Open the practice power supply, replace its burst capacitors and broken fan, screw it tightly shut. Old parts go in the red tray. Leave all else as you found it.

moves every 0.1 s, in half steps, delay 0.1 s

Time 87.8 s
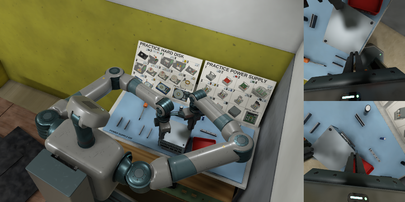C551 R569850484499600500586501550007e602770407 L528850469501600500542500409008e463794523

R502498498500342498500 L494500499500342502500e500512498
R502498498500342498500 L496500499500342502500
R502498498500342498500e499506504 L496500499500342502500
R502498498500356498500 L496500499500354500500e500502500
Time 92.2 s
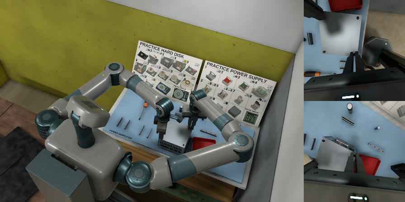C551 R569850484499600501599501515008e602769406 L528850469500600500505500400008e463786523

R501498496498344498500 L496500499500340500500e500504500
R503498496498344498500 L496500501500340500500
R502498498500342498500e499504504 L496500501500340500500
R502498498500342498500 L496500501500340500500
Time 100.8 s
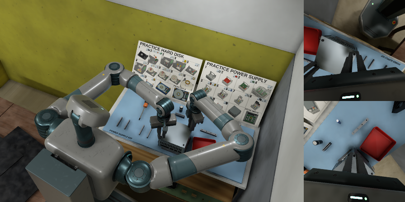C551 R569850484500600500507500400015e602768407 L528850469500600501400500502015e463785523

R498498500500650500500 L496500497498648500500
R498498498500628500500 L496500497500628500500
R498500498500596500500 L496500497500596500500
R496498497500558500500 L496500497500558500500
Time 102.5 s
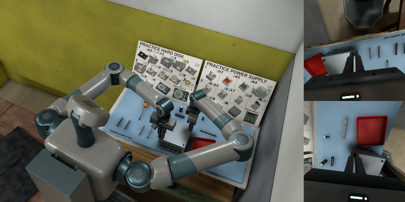C551 R569850484500600500486500401008e602767407 L528850469500600500403500524008e463785524

R498498500500344500500e499506504 L496500501500340500500
R498498500500344500500 L496500501500340502500e500502500
R498498498500342500500 L496500501500340502500
R498498498500342500500 L496500501500340502500
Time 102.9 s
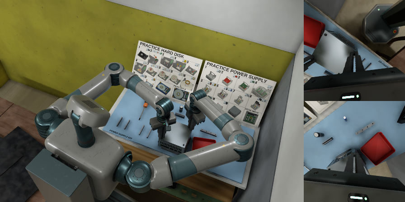C551 R569850484500600500564500424008e602768407 L528850469501600500417500444008e463786524

R498498498500342498500e499506504 L496500501500340502500
R498498498500342498500 L496500501500340502500
R498498498500342498500 L494500501500340502500
R498498498500342498500 L494500501500340502500
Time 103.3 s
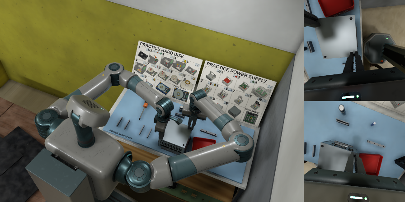C551 R569850484500600500600500498008e602769407 L528850469501600500488500401008e463786524

R501498496500344498500e499506504 L494500501500340502500
R501498496500344498500 L494500499500340502500
R500498498500344498500 L494500499500340502500
R500498498500342498500e499506504 L494500499500340502500
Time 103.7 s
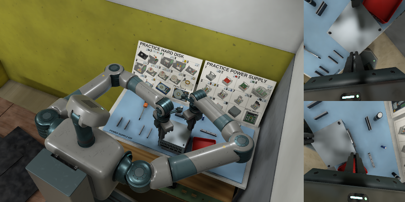C551 R569850484499600500568500573008e603770406 L528850469501600500566499425008e463788523

R502498498500342498500 L494500499500340502500
R502498498500342498500 L494500499500340502500
R502498498500354498500e499506504 L496500499500350500500
R502498498500376498500 L496500499500372500500
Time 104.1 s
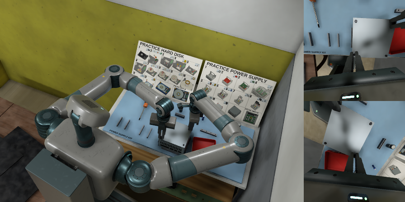C551 R569850484499600500490500600008e603771406 L528850469500600500600500499008e463790523

R502500500500420498500 L496500499500416500500
R502500500500478498500 L496500499500474500500
R502500500500540498510 L496500499500536500510
R502500500500592498507e500496502 L496500497500590500507e500492502
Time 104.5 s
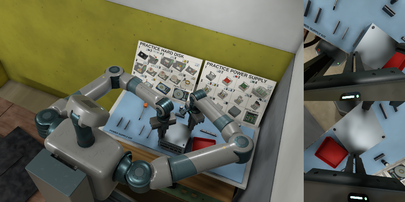C551 R569850484499600500465500594013e603771407 L528850469500600500596499526009e463791523

R500500500500628498500 L496500499500626502500
R498498500500648498500 L498498502500646500500
R498498500500654500500e497492506 L498498502500654500500
R498498500500658500500 L498498500500656500500
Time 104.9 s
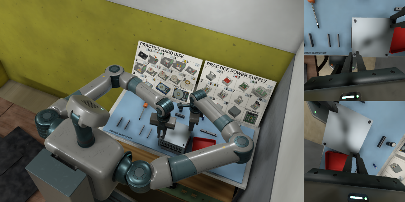C551 R569850484500600500535500594015e603771407 L528850469500600500590500457015e463789523

R496498497500658500500 L496498497500658500500
R496498499500658500500 L496498499500658500500e502488498
R496498499500658500500 L496498499500658500500
R498498500500658500500 L498498500500658500500
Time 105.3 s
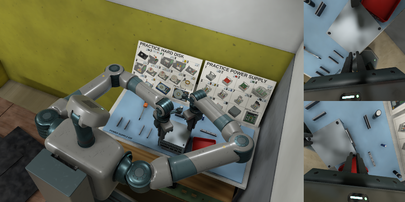C551 R569850484500600500594500535015e603769407 L527850469500600500527500404015e463787523

R496500499500658500500e497494506 L498500500500658500500
R498498500500658500500 L498500500500658500500
R498498500500656500500 L498500500500656500500
R498498500500656500500 L498500500500656500500e500490500
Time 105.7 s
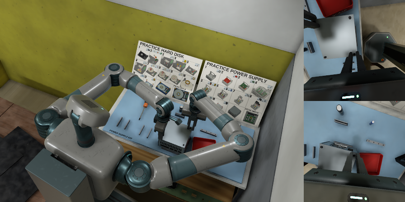C551 R569850484500600500588500453015e602768407 L527850469500600500446500416015e463787524

R498498500500658500500 L498500498500658500500
R496498497500658500500 L498500498500658500500
R496498497500658500500e497496504 L496500497500658500500
R498498498500658500500 L496500497500658500500
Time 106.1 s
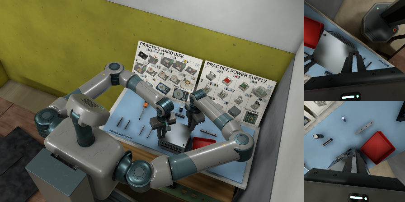C551 R569850484500600500524500403015e602768407 L528850469500600500401500485015e463785523

R498498500500658500500 L496500497500658500500
R498498500500644500500e497494506 L496500497500646500500
R498498500500622500500 L496500497500622500500
hold
